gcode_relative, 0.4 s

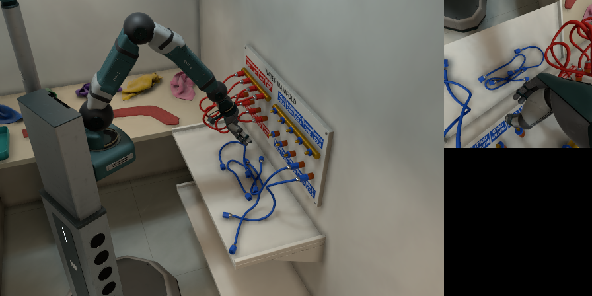R 489 -316 1027, 17 -78 -61, 43 61 -66, 34, tips 15 22 124, 21 71 126, 4 72 125. Base. Camera -600 -1247 2046, 58 56 -59, 70 -72 0

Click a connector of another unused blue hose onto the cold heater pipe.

G91 G1 X3.6 Y114.3 Z-0.6 A5.0 B-2.8 C0.4 S34.0
